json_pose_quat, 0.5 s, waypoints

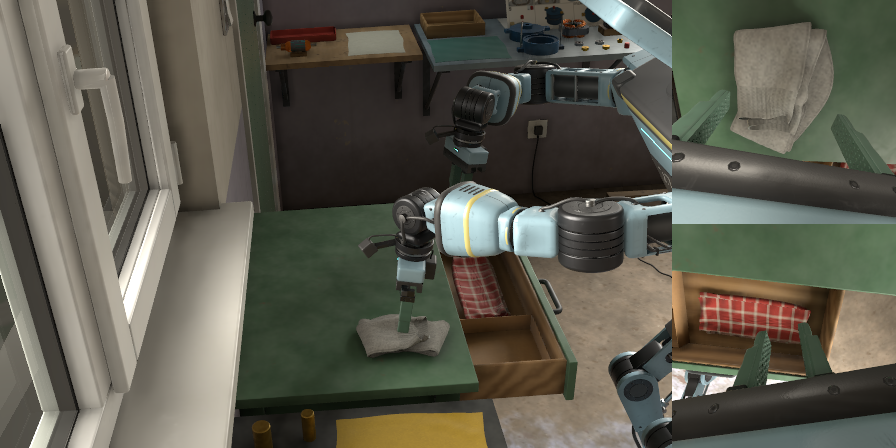R 498 -263 213, 16 6 -98, 33 -94 0, 31. L 662 116 178, 13 -3 -99, -14 -99 1, 110. Base. Camera 786 1362 1058, 0 -87 -49, -100 4 -6
{"right": {"position": [0.498, -0.263, 0.213], "rotation": [0.015, -0.982, -0.168, -0.086], "gripper": 0.031}, "left": {"position": [0.662, 0.116, 0.178], "rotation": [0.012, 0.995, -0.067, 0.067], "gripper": 0.110}, "base": [0.000, 0.000, 0.000]}

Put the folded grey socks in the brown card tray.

{"left": {"position": [0.670, 0.116, 0.177], "rotation": [0.011, 0.995, -0.072, 0.070]}}
